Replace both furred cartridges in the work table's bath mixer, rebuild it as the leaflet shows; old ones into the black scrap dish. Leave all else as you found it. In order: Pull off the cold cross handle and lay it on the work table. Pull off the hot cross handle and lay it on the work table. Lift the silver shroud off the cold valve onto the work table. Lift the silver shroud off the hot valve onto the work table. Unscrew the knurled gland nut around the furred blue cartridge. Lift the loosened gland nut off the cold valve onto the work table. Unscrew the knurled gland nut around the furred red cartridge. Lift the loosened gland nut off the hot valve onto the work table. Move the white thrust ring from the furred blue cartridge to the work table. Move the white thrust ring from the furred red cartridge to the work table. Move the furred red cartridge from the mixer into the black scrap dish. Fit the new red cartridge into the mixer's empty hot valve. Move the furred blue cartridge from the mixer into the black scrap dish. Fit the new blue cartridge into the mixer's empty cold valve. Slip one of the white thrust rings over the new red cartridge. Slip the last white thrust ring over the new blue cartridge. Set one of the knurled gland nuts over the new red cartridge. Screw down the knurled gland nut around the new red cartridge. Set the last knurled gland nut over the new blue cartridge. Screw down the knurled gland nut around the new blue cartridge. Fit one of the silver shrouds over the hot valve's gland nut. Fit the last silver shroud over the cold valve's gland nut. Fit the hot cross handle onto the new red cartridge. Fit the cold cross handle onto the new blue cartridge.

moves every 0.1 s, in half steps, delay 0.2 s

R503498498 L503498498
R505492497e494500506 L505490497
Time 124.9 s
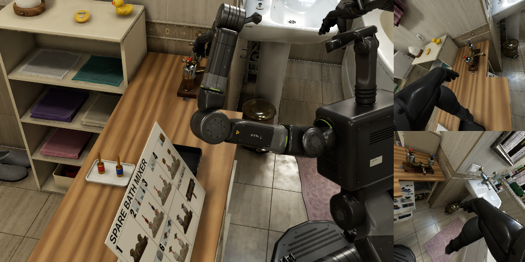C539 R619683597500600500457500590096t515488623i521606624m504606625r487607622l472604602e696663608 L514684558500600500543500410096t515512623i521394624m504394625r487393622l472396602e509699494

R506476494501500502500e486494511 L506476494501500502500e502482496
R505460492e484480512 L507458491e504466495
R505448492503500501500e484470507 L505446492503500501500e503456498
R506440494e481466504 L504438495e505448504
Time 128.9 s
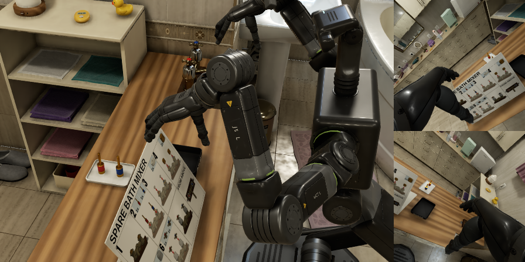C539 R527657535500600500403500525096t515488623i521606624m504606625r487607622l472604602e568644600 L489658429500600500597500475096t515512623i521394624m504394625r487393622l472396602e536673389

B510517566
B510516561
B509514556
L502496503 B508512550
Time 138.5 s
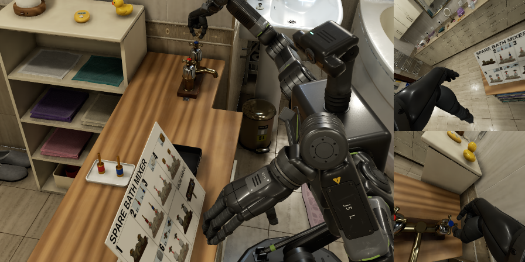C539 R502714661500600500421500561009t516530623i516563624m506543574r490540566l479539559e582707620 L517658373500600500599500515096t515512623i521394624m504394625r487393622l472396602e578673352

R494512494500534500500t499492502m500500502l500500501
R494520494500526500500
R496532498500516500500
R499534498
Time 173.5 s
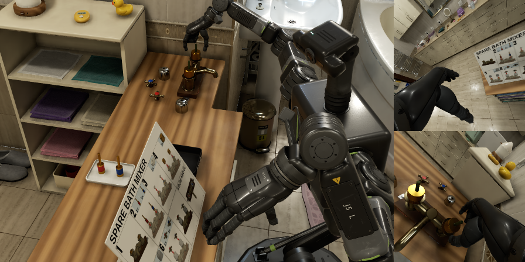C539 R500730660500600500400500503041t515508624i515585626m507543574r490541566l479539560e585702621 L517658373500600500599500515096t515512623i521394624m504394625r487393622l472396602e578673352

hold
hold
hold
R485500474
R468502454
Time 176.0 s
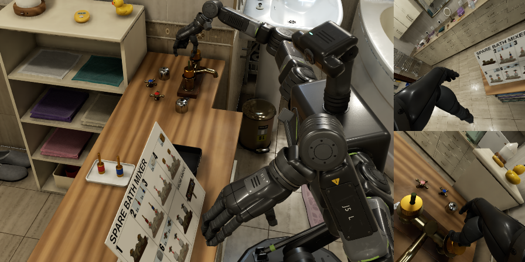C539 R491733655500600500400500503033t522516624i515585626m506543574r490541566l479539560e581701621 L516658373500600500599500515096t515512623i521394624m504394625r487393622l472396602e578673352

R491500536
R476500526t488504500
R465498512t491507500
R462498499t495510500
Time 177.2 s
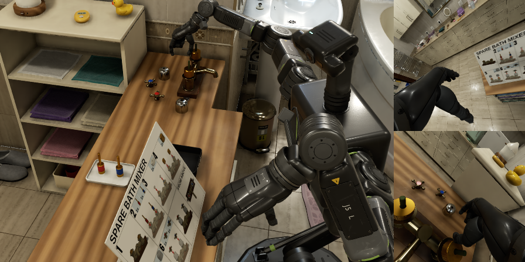C539 R486733656500600500400500502030t511519623i515585626m506543574r490541566l479539560e577699621 L516658373500600500599500515096t515512623i521394624m504394625r487393622l472396602e579673352

R529504525t499486501
R517504532t494486500
R503502536t489490500
R487500533t487497500
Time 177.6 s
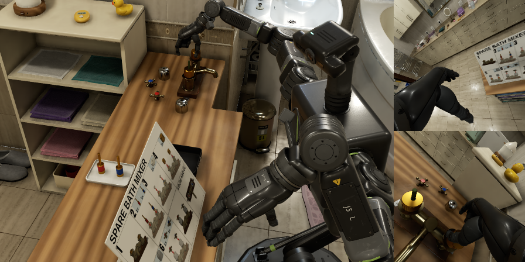C539 R493733657500600500400500503038t528512624i515585626m506543574r490541566l479539560e582700621 L517658373500600500599500515096t515512623i521394624m504394625r487393622l472396602e578673352

R475500524t486504500
R462500511t488510501
R456500493t491513500
R460498480t499514500
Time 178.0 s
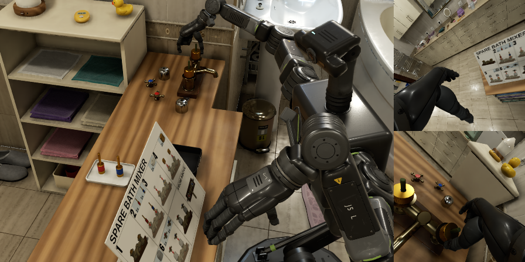C539 R493734663500600500400500504054t518495624i515585626m506543574r490541566l479539560e578699621 L517658373500600500599500515096t515512623i521394624m504394625r487393622l472396602e578673352

R475496466t506514501
R493494457t510510501
R515496463t511504501e532518499
R531498477t510498501e538520501
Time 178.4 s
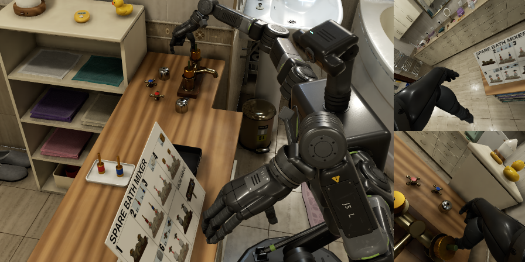C539 R486734661500600500400500502039t502511622i515585626m506543574r490541566l479539560e573697621 L516658374500600500599500515096t515512623i521394624m504394625r487393622l472396602e578673352

R537500492t509492501e535518500
R538502505t507488501e530514499
R534502517t502485501
R525502530t496484501
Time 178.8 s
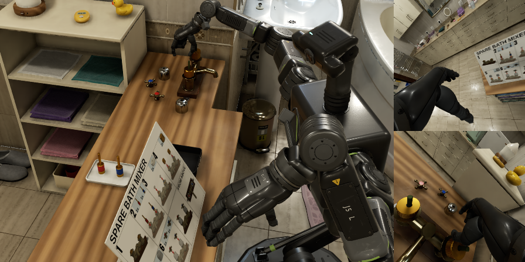C539 R489733655500600500400500502028t517521623i515585626m506543574r490541566l479539560e579700621 L517658373500600500599500515096t515512623i521394624m504394625r487393622l472396602e578673352

R512502535t493487500
R498502536t487492500
R481500530t486500500
R469500518t486506500
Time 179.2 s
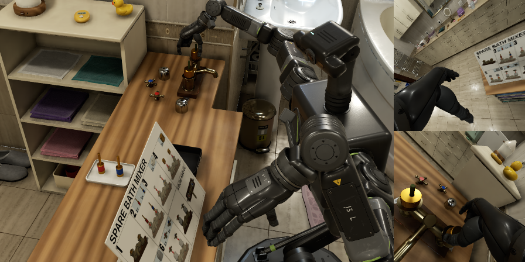C539 R494733659500600500400500504048t528502624i515585626m506543574r490541566l479539560e581701621 L517658373500600500599500515096t515512623i521394624m504394625r487393622l472396602e578673352

R460500503t490511500
R461500489t498512500
R470498473t503510501
R483498464t507508501
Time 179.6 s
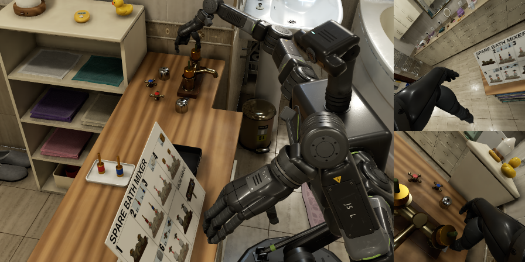C539 R490734664500600500400500503049t507501623i515585626m506543574r490541566l479539560e575698621 L517657374500600500599500515096t515512623i521394624m504394625r487393622l472396602e578673352

R504496463t509504501
R522498471t509500501
R535498484t507496501
R538500498t504494500
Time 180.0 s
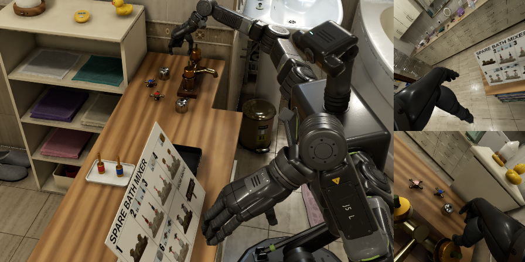C539 R485733658500600500400500502035t510515624i515585626m506543574r490541566l479539560e575698621 L516658373500600500599500515096t515512623i521394624m504394625r487393622l472396602e579673352

R535500512t501493500
R527502521t497492500
R515502529t493495500
R502500534
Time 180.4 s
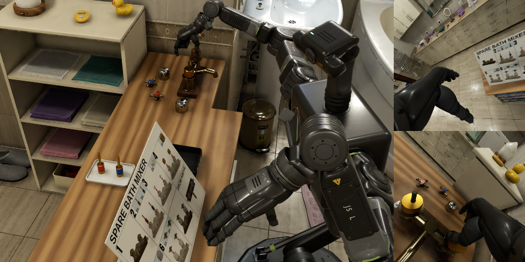C539 R492733656500600500400500503038t522511624i515585626m506543574r490541566l479539560e582700621 L517658373500600500599500515096t515512623i521394624m504394625r487393622l472396602e578673352

R486498531t490505500
R479498527t493509500
R494496522t497510500
R520492514t502510500
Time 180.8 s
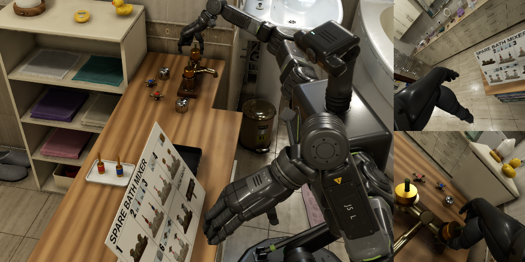C539 R494734663500600500400500504050t515500624i515585626m506543574r490541566l479539560e580699621 L517658374500600500599500515096t515512623i521394624m504394625r487393622l472396602e578673352

R540490485t503506500e543522498
R545490459t503500501e561532496
R530492464
hold
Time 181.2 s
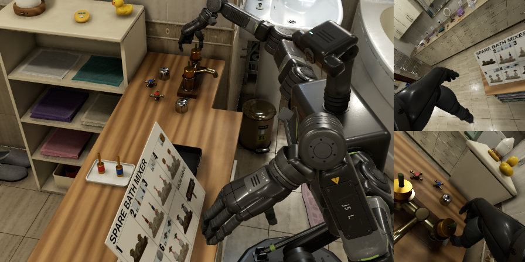C539 R496733664500600500400500503039t513511624i515585626m506543574r490541566l479539560e581700621 L516658373500600500599500515096t515512623i521394624m504394625r487393622l472396602e578673352

R498498497
hold
hold
hold
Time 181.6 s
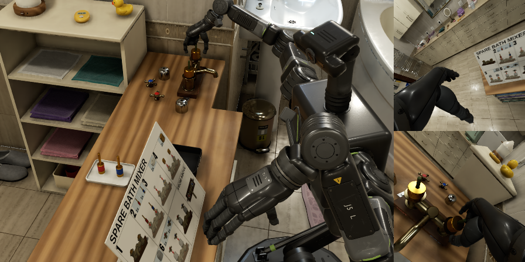C539 R500732660500600500400500503041t515509625i515585626m506543574r490541566l479539560e586703620 L517658373500600500599500515096t515512623i521394624m504394625r487393622l472396602e578673352

Rt500503500i500496500
hold
Ri500496500
Rt500503500i500495500
Rt500503500i500495500
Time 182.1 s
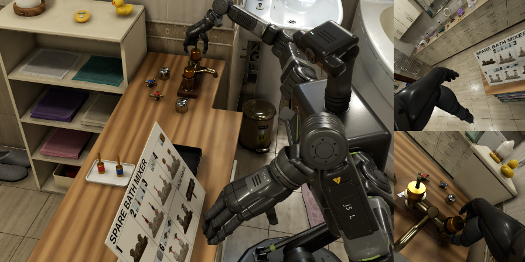C539 R500732660500600500400500503037t515511625i515582626m506543574r490541566l479539560e586703620 L517658373500600500599500515096t515512623i521394624m504394625r487393622l472396602e578673352

Rt500503500i500495500
Rt500504500i500495500
Rt500504500i500494500
Rt500504500i500494500
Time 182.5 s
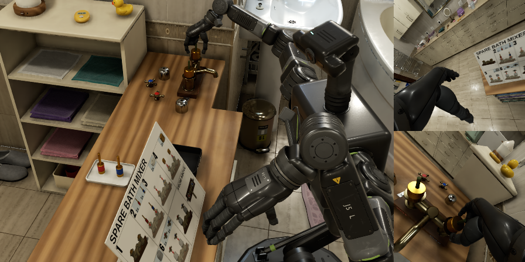C539 R500732660500600500400500503031t515514625i515576626m506543574r490541566l479539560e586703620 L517658373500600500599500515096t515512623i521394624m504394625r487393622l472396602e578673352

Rt500505500i500494500
Rt500505500i500494500
Rt500502500i500499500
Rt501509498i501491497m500500499r500500499l500500499
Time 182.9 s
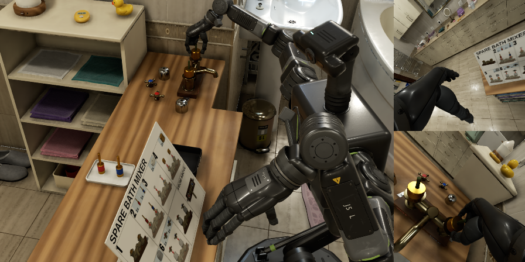C539 R500732660500600500400500503023t515519625i515570626m507543574r490541566l479539560e586703620 L517658373500600500599500515096t515512623i521394624m504394625r487393622l472396602e578673352

Rt501517496i502482495m500500497r500500497l500500497
Rt502524493i503476492l501500497
Rt502523494m500500497r500500497
R501496497t502524494m500500497r500500497l501501498
R501494497i504476492m500500497r500500497l500500498
R499492498m500500497r500500497l500500498
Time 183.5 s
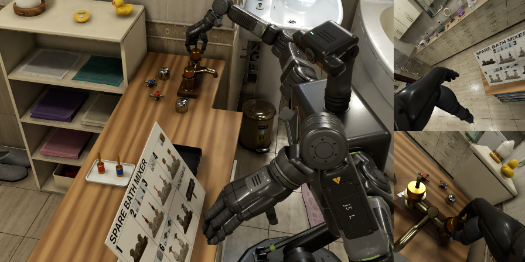C539 R500732660500600500400500503020t515521624i515568625m507543571r490540563l479539557e586703620 L517658373500600500599500515096t515512623i521394624m504394625r487393622l472396602e578673352

R499492498m500500497r500500497l500500498
R501492497
Rm500500497r500501497l500501498
hold
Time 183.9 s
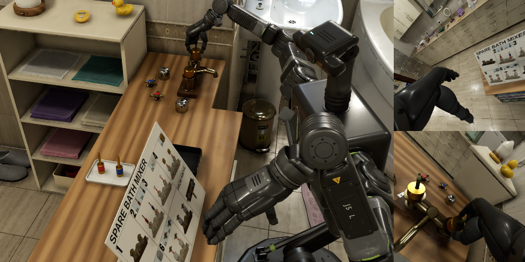C539 R500732660500600500400500503020t515521624i515567625m507544567r490540560l479540554e586703620 L517658373500600500599500515096t515512623i521394624m504394625r487393622l472396602e578673352

hold
R499486498t501524494m500501498r499501499l500501499
R499470498
R499446498
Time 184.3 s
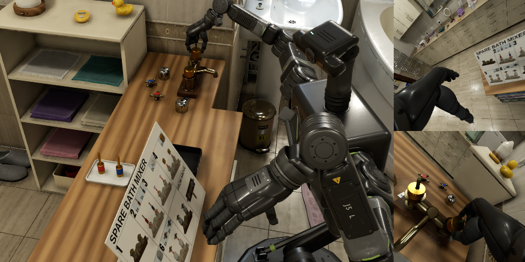C539 R500731660500600500400500503020t515521624i515567625m507544564r490541557l479541552e586703620 L517658373500600500599500515096t515512623i521394624m504394625r487393622l472396602e578673352

R499424498
R499416498
R499422498502502499500
R489446502500506500500
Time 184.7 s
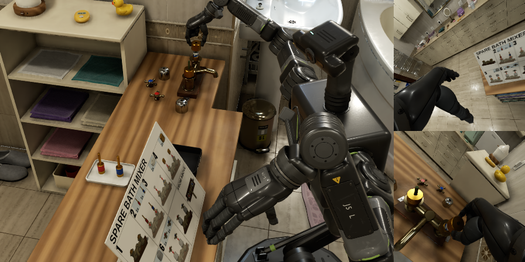C539 R500721660500600500400500503020t514521624i515568625m507545562r490542556l478542551e583701621 L517658374500600500599500515096t515512623i521394624m504394625r487393622l472396602e578673352

R477474504500512500500
R463510513500522500500
R451536520502530499500
R445558521502534499500
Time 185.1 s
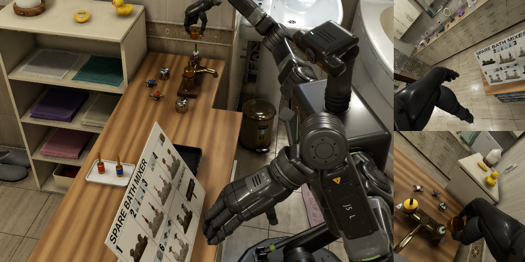C539 R498710661500600500400500508020t514521624i515568625m507545562r490542556l478542551e577697621 L517658373500600500599500515096t515512623i521394624m504394625r487393622l472396602e578673352

R442568520500534500500
R442576523500536500500
R442578523501536502500
R442578523501536502500
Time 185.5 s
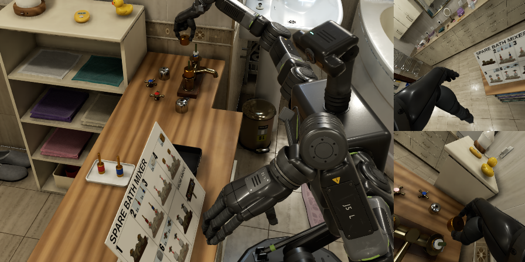C539 R487721665501600500405501530020t514521624i515567625m507545562r490542556l478542551e573695621 L517658373500600500599500515096t515512623i521394624m504394625r487393622l472396602e578673352

R442576523501536502500
R445572521503534501500
R452568517503530501500
R468558512503520501500
